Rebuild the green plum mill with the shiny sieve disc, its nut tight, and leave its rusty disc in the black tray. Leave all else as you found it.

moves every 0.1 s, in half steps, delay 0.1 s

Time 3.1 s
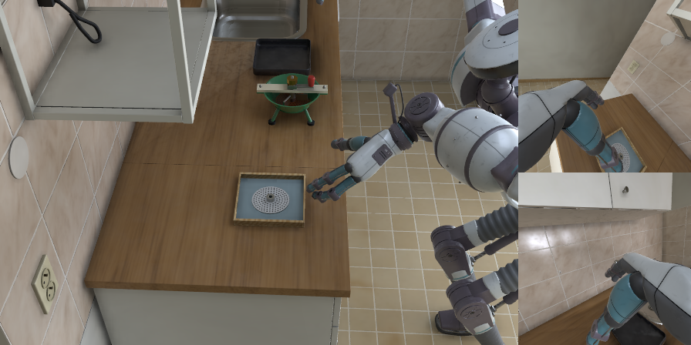C543 R522710669430567478446469578119t521486652i530630654m506630655e654713739 L528748518430558542540483590119t521513652i530370654m506370654e632695424

hold
B499501505
B496504518
B492509535
B488513551
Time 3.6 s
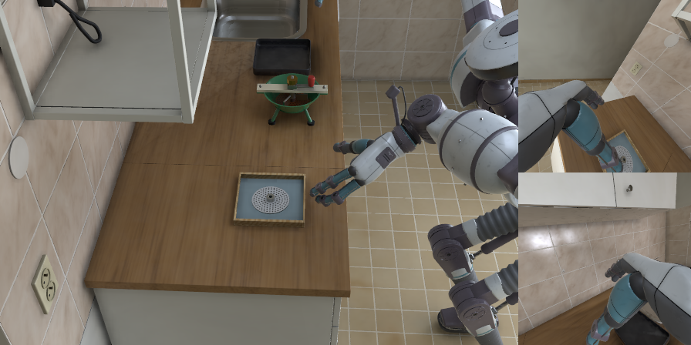C543 R519710660431567474442470575119t521486652i530630654m506630655e648714736 L532748510428559538535484592119t521514652i530370654m506370654e641695420

B485515562
B483516569
B483517570
B484516566
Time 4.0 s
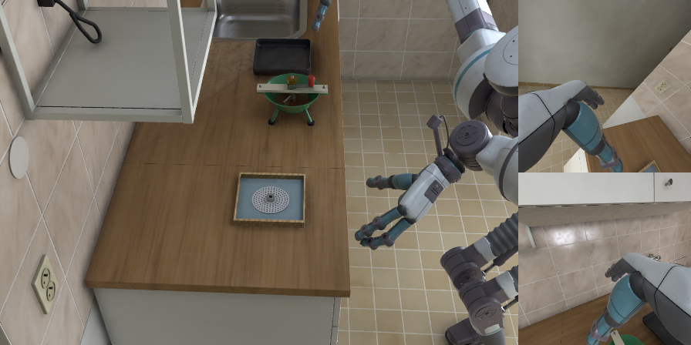C543 R514710621437568462429469563119t521486652i530630654m506630655e625713720 L555748476422558524517483597119t521514652i530370654m506370654e679696409

B486514557
B489510544
B494506528
hold
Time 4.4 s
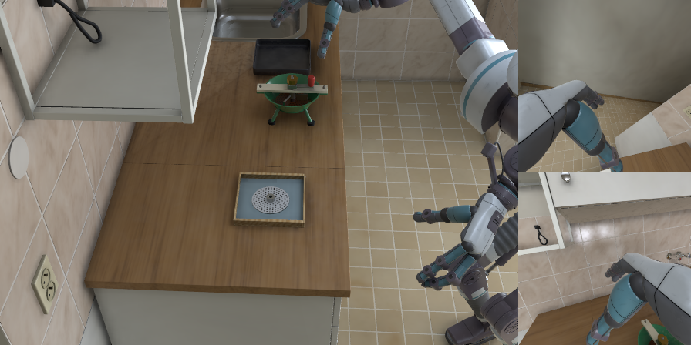C543 R515709593442567454421469553119t521486652i530630654m506630655e612713707 L576747455420558514504483598119t521514652i530370654m506370654e707696406

hold
hold
hold
hold
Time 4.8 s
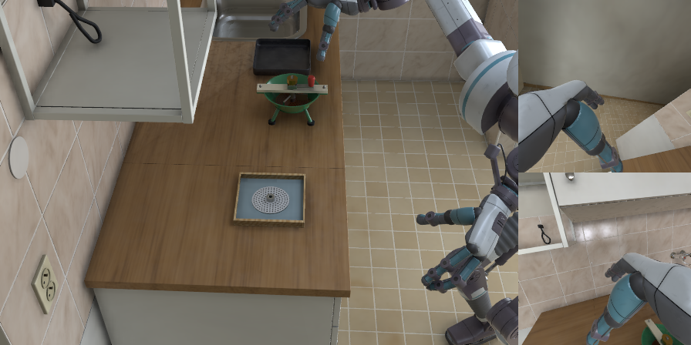C543 R514710594443567453421469553119t521486652i530630654m506630655e611713707 L575748456420558513504483599119t521514652i530370654m506370654e706695407

hold
hold
hold
hold
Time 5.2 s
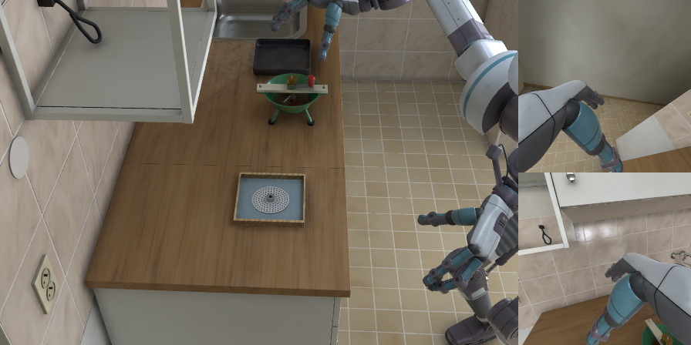C543 R514710594443567453421469553119t521486652i530630654m506630655e611713707 L575748456420558513504483599119t521514652i530370654m506370654e707695407

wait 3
Ri501500500m501500500
Ri503500500m502500500
Ri503500500m503500500
hold
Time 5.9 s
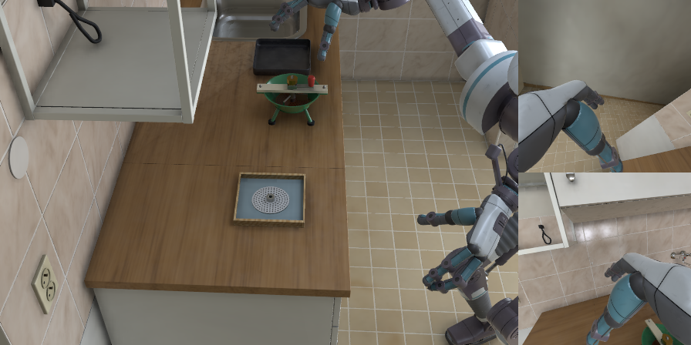C543 R514710594443567453421469553119t521486652i533629654m509630655e611713707 L575748456420558513504483599119t521514652i530370654m506370654e707695407

hold
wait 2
R501506508489508487500i501497501m500499500
R499512517477520470500t500504501i501493501m500496500
R501520527462536450500t500507501i500490501m500493500
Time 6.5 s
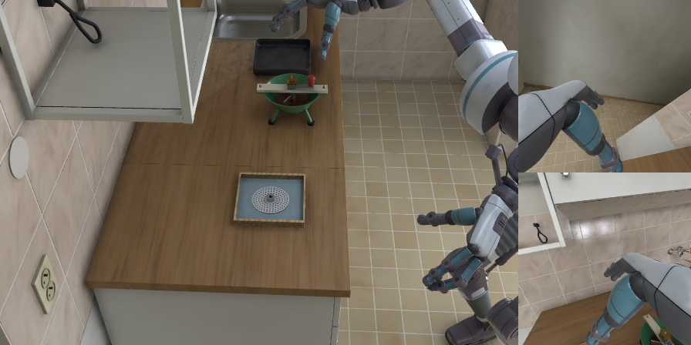C543 R514712596448570451423487563116t521489653i534623655m509628654e612711706 L575748456420558513504483599119t521514652i530370654m506370654e707695407

R501526535451550436500t500509501i500490500m500490500
R505530539446560429500t500510500i500491499m500489500
R505530540449566431500t500510500i500491500m500489500
R505530539454572433500t500510500i500490500m500490500
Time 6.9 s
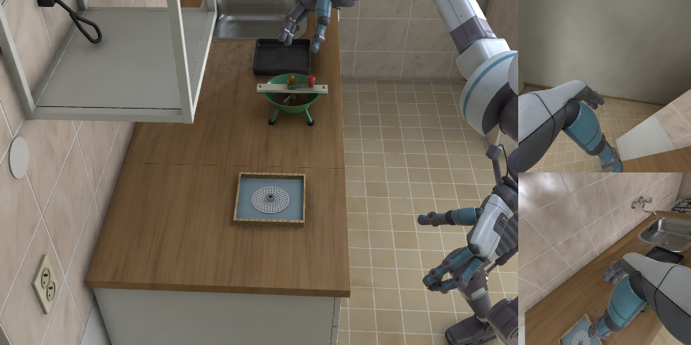C543 R516717603458571443457539581093t522500653i534612654m509615654e612701702 L575748456420558513504483599119t521514652i530370654m506370654e707695407

R505530539459578436500t500510500i500489500m500490500
R505528534462582439500t500511500i500489500m500490500
R505530534463584441500t500511500i500495500m500489500
R503530535466588444500t500509500i500495500m500495500
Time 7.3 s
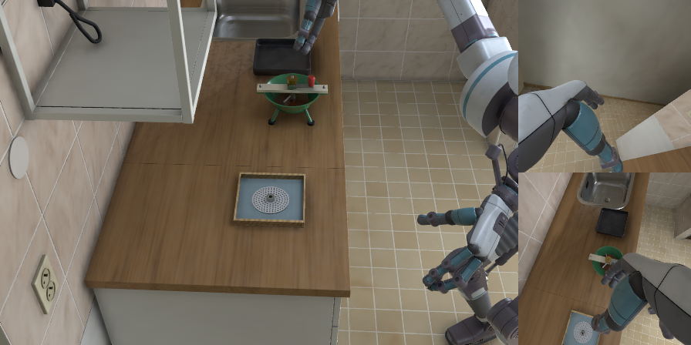C543 R517723610457572446527567569067t522514653i534600655m509602655e611693696 L575748455420558513504483599119t521514652i530370654m506370654e707695407

R503530535469590447500t500503500i500497500m500495500
R503530533474592448500t500503500
R502530531476594449500t500508499i500496499m500495499
R500528530477594451500t499500500i501500500m500499500
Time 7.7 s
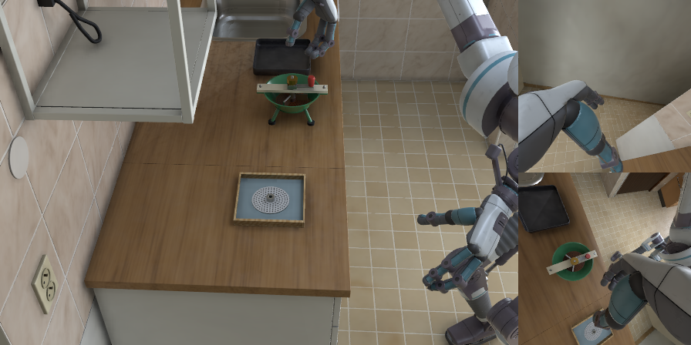C543 R518730617454580461581556518056t522520653i534596654m509597654e610690693 L575748456420558513504483599119t521514652i530370654m506370654e707695407

R500528530479596452500t500499500i500501500
R498530530482596453500
R496532531484596453500
R494532532486596454500
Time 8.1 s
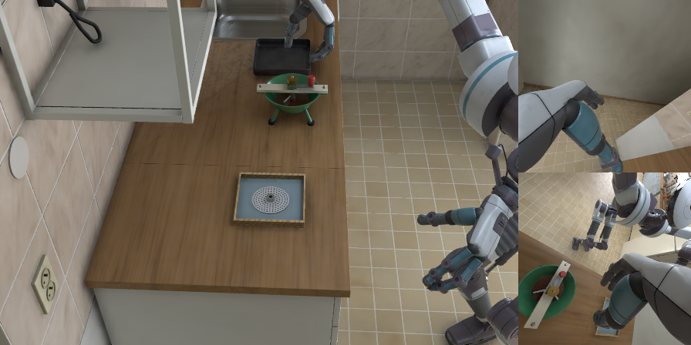C543 R518736624462590480584524451057t521519653i534597654m509597654e612689693 L575748456420558513504483598119t521514652i530370654m506370654e707696406

R494534532489598455500e528480497
R492536532492600458500e537472492
R493538534495600461500e544464485
R493542536497600465500e548456479
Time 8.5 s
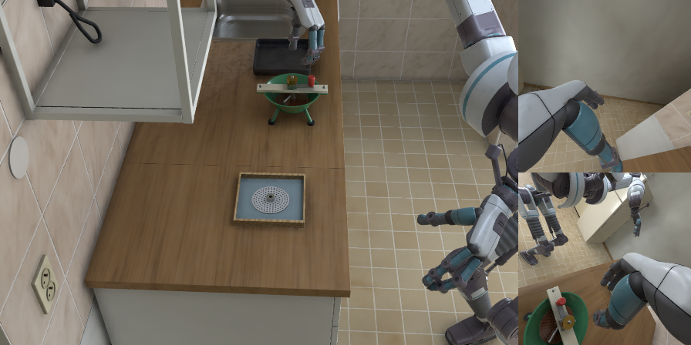C543 R517744632484599495533501406057t522519653i534597654m509597654e618684691 L575748456420558513504483598119t521514652i530370654m506370654e707696406

R493542536498598469500e547468490
R496534531501576478500e537484498
R496524520502550489500e527496504
R497512510502524495500e516500503
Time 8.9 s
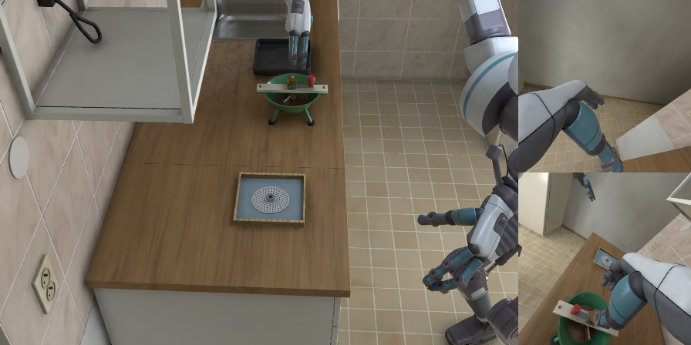C543 R517751638500600500478499402057t522519653i534597654m509597654e626679689 L575748456420558513504483598119t521514652i530370654m506370654e707696406

Re507500502
hold
hold
R493516504t500502500i500499500m500498500
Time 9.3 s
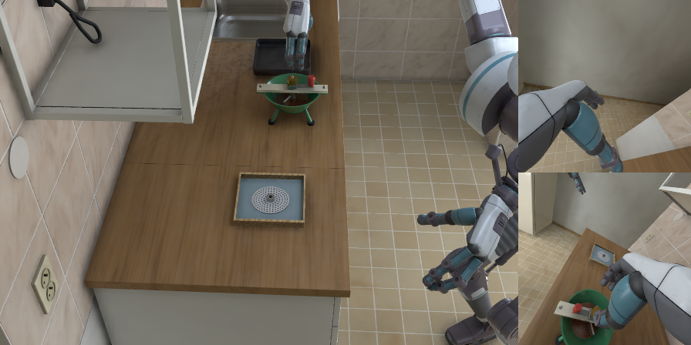C543 R517752638500600500475500403057t522519653i534597654m509597654e626679690 L575748455420558513504483599119t521514652i530370654m506370654e707696407

R482536510t500505500i500495500m500495500
R477564512t500508500i500492500m500492500
R477578512t500510500i500490500m500490500
R485568507t500510500i500489500m500489500
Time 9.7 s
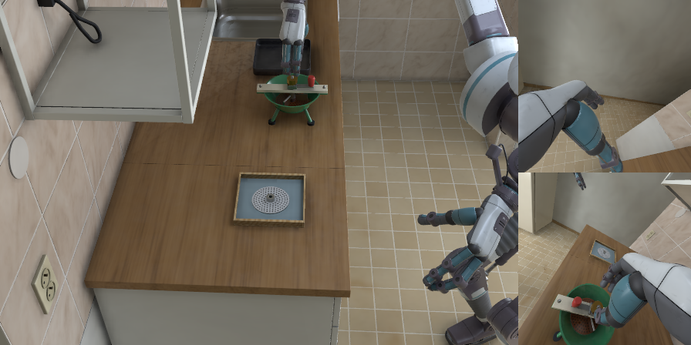C543 R512765641501600500475500403038t522529653i534587654m509586655e621683692 L575748456420558513504483599119t521514652i530370654m506370654e707696407

R494544502t500510500i500489500m500489500
R502526499t500509500i500489500m500489500
R502516499t500509500i500495500m500495500
R502510499t500499500i500499500m500499500
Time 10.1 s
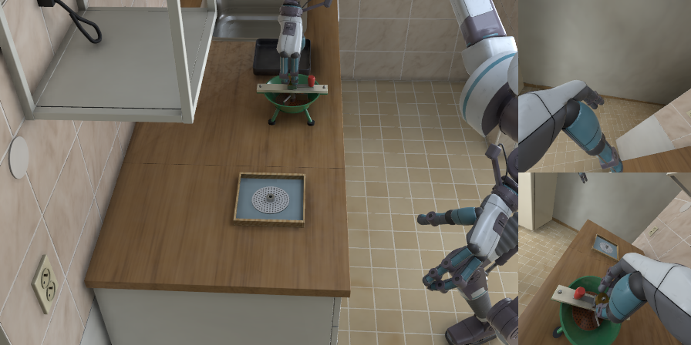C543 R512769641500600500475500403023t521534654i534577655m509577655e619685693 L575747456420558513504483599119t521514652i530370654m506370654e707696407

Rt503518494i499492497m500491496
Rt505537485i497483493m499482491
Rt507550476i496477490m498476487
Rt507549477i496478491m498477488
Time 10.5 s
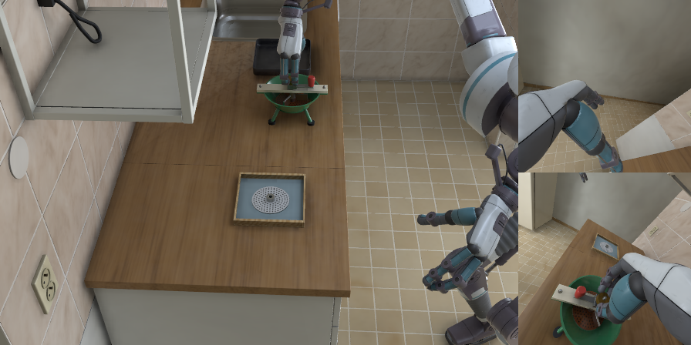C543 R512770641500600500475500403019t522536652i533576654m506576653e619686693 L575747456420558513504483599119t521514652i530370654m506370654e707696407

Ri497477491m500477489
R497504497500498500500
R499506496499484498500t505547478
R501506497499466498500
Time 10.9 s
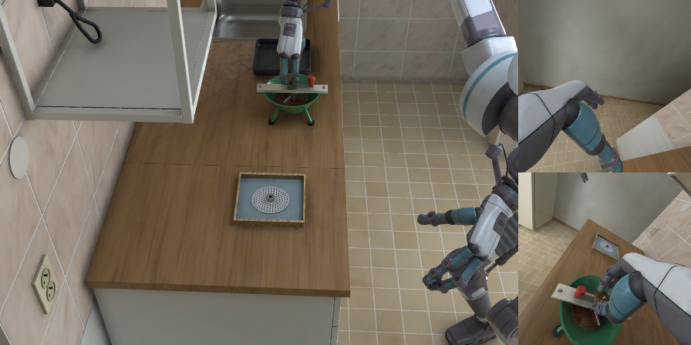C543 R512770641500600500479500402019t523536653i536574654m509576654e618687694 L575747456420558513504483599119t521514652i530370654m506370654e707696407

R502508495499432498500t504546479i494479492
R502508495500402500500t503544480i494480492m498478489
R501508497501390497500t504543481i494482493m498479490
R501508496501392497500t503541483i495482493m499480491
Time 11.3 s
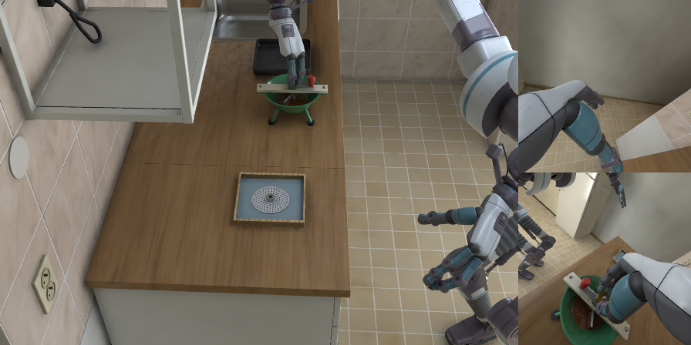C543 R512770641499600500538500408019t523536653i534575654m508576654e603699695 L575747456420558513504483599119t521514652i530370654m506370654e707695407

R499508496501390497500
R499508496501386497500m500481491
R499506498501384497500
R499504498502384499500t501540483m499482491
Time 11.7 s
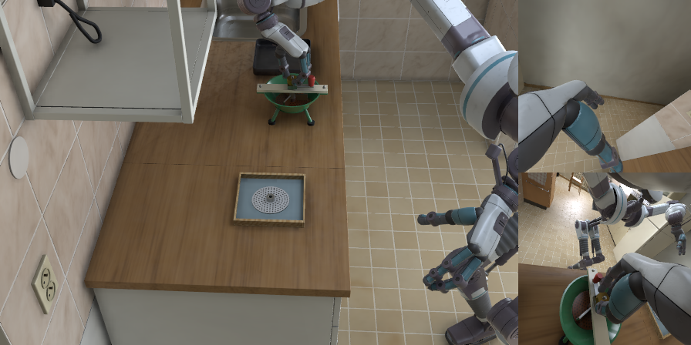C543 R512770641500600499593500463020t524536653i534576654m508576654e587701687 L575748456420558513504483599119t521514652i530370654m506370654e707695407

R499504498502384499500
R501504496502384499500e481480468
R499504496502384499500t501543481i497479491m500480490e500454464
R501504496503386501500t501544480i496478491m500479490e525416449
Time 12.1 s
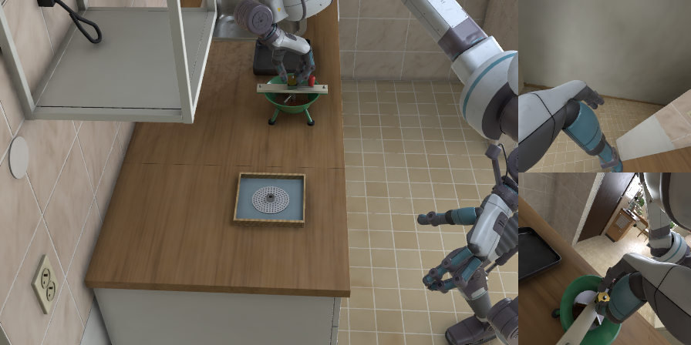C543 R512770641500600499586500552019t524537653i534576654m507576654e583696680 L575747456420558513504483599119t521514652i530370654m506370654e707695407

R501504497503386501500e544410455
R501504497500386500500e559424474
R501504497500384500500t501545479i497476490m501478489e564462514
R501504497501384502500t501546478m501477488
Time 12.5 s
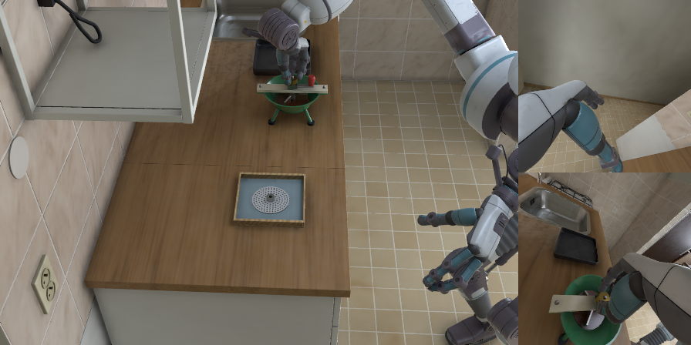C543 R512770641501600500531500595019t524537652i534577654m507576654e593682675 L575748455420558513504483598119t521514652i530370654m506370654e707696407

R502504499501384502500i496475490
R501504497498386501500t501545479i495476490e583532582
R501504497498392501500t501544479e599494549
R503504497499398503500e605484536
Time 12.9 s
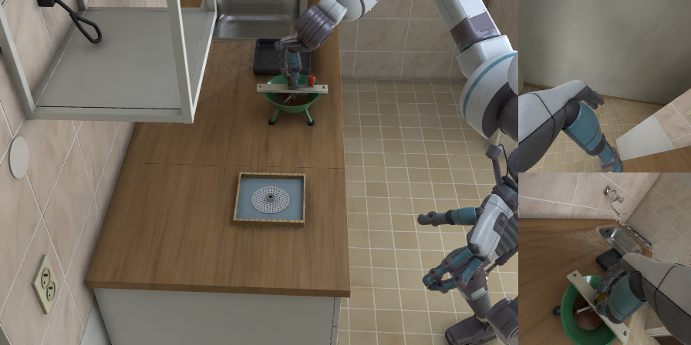C543 R512770641501600500453501588019t522537652i534576654m507576654e610685689 L575747456420558513504483598119t521514652i530370654m506370654e707696406

R503504497499402503500t501544480i496478491m501477489
R502504499498402501500e580568580
R502504499498404501500
R501504497498408501500t504541482i495479492m497475488
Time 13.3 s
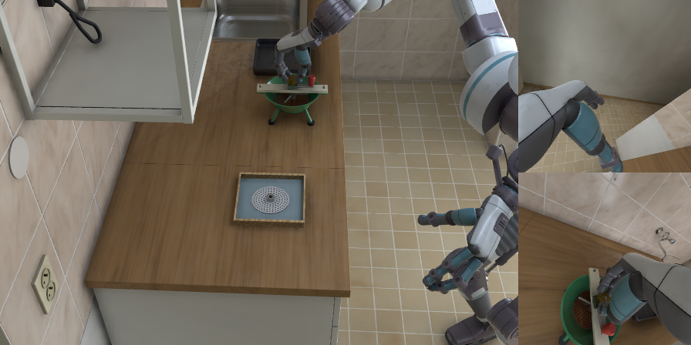C543 R512769641501600501407501538019t518538652i536575654m511579655e627694702 L575747456420558513504483598119t521514652i530370654m506370654e707696406

R501506496496414501500t505539484i494480492m497477489
R499506498496422501500t507537485i494481492m498476488
R499506498499450503500t508536486i495482493
R499506498499478503500t509536486m498477489
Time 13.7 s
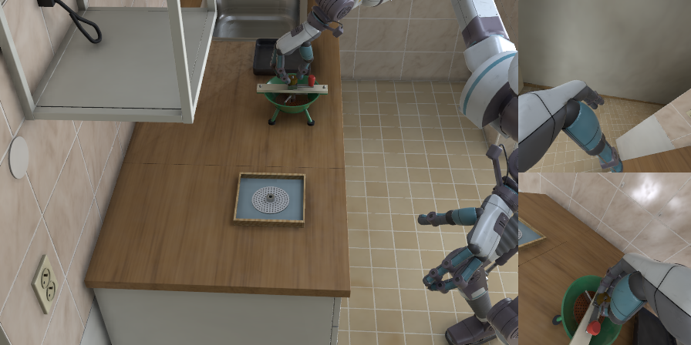C543 R512770641500600501401500486019t516537652i534575654m510578655e633708711 L575747456420558513504483599119t521514652i530370654m506370654e707696406

hold
hold
Rt508531489i497485494m499481491
R500504500t503512497i499494498m500492497
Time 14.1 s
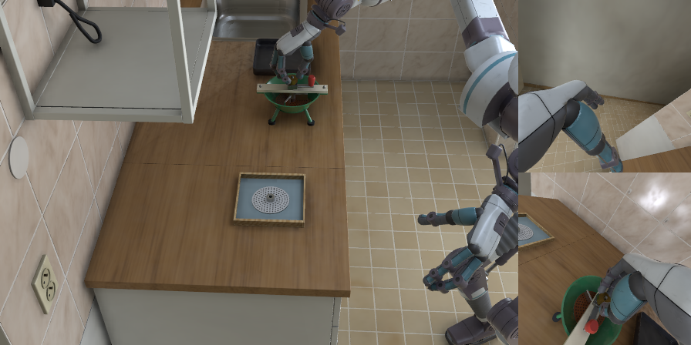C543 R512770641500600500401500485019t516537652i534575654m509578655e633709711 L575747456420558513504483598119t521514652i530370654m506370654e707695407

Rt500499500i500501500m501500500
hold
R499502498i500501500m500501500
R500498500t500500499
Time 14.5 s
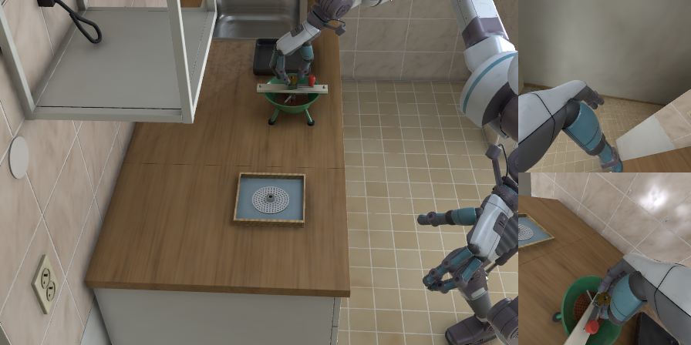C543 R512770641500600500401500485024t516534652i534577654m509581655e633709711 L575748456420558513504483599119t521514652i530370654m506370654e707695407

R500488500t500499500i500502500m500502500
R500478500500504500500t502495500i500508500m500505499
R500472500500520500500t504492501i499511500m500509499
R500476500499540498500t504493501i500509500m500507499
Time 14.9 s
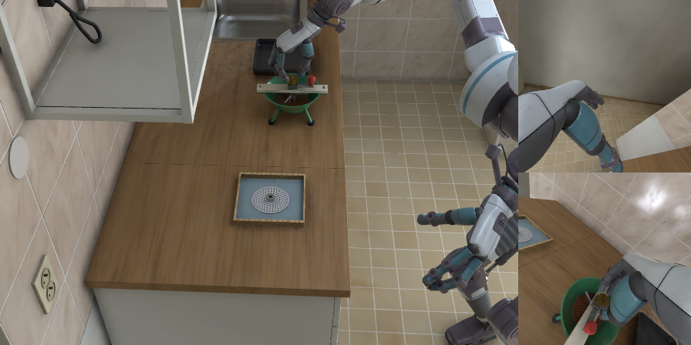C543 R512766641500600500400500490035t518530652i534584654m509586655e633706710 L575747456420558513504483599119t521514652i530370654m506370654e707695407

R500484500499562498500t503497501m500503500
R499496498502578499500
R499500498502586499500t501500500e456422439
R497502499502592499500t501500500e433448447
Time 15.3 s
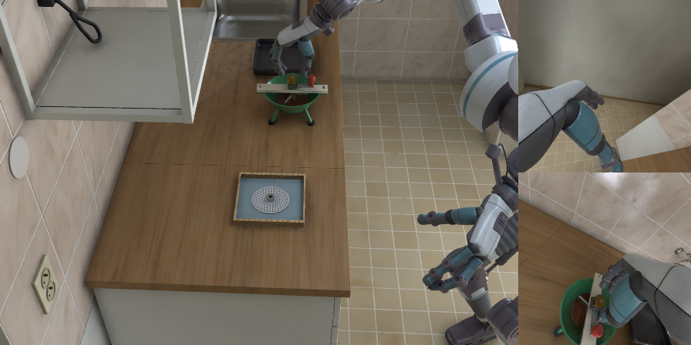C543 R513764641501600499409501541042t520527653i534589654m509589655e628691700 L575747455420558513504483599119t521514652i530370654m506370654e707695407

R496502501502596499500e408492466
R498502501502596499500e404494461
R499502503502596499500
R501500502501600497500
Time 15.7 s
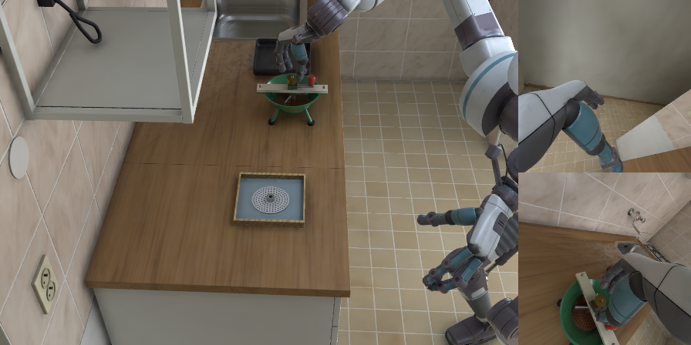C543 R512764641500600499456501590042t521527653i534589654m509589655e611687691 L575747456420559513504484599119t521514652i530370654m506370654e706695407

R501498497501606497500
R499500498501612497500
R498502501501614497500
R499502503501614497500e434494438
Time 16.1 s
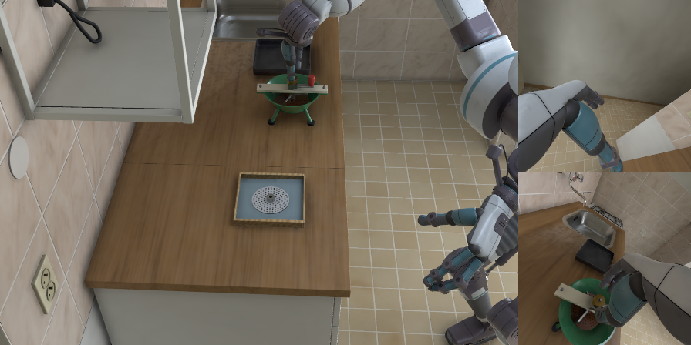C543 R512764641499600500532500595042t521527653i534589654m509589655e596677672 L575748455420558513504483599119t521514652i530370654m506370654e707695407

R500500500499612498500
R501500502499612496500
R501498502499614496500
R500500500497614499500
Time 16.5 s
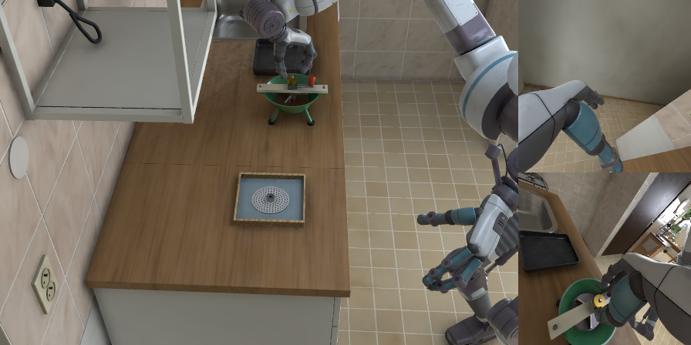C543 R512764641500600501591500542042t521527653i534589654m509589655e587678665 L575748456420558513504483599119t521514652i530370654m506370654e707696407

R500500500497614499500
R501500502497614499500e510498509
R501500502498614501500
R501498502498612501500
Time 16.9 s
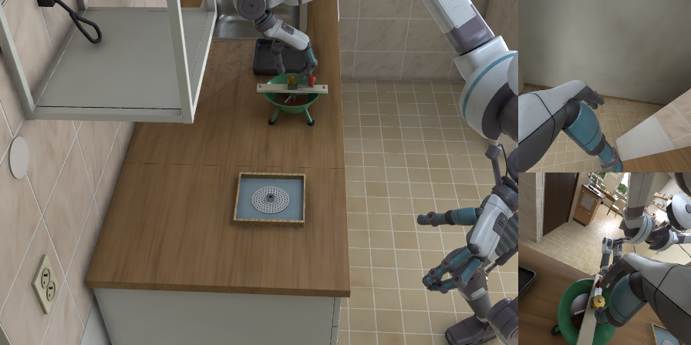C543 R512764641500600502593500462042t521527653i534589654m509589655e588677666 L575747456420558513504483599119t521514652i530370654m506370654e707695407

R501498502496610501500e557504557
R499498503496608501500e573520585
R499500503496608501500e585510575
R501500502497610503500
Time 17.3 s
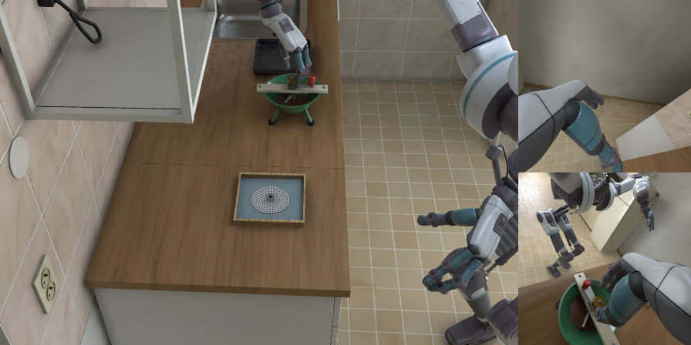C543 R512764641502600502539501408042t521527653i534589654m509589655e601678677 L575747456420558513504483598119t521514652i530370654m506370654e707696406

R503498501497612503500e606468525
R502496499497588503500e589486531
R500498500497546503500
hold
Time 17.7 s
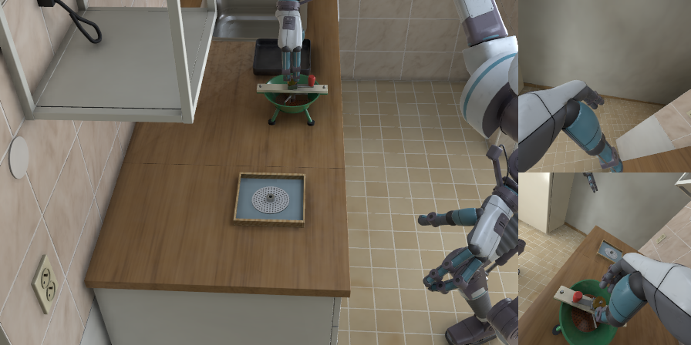C543 R513764641501600500481501402042t521527653i534589654m509589655e617674681 L576747455420558513504483598119t521514652i530370654m506370654e707696406

hold
hold
hold
hold
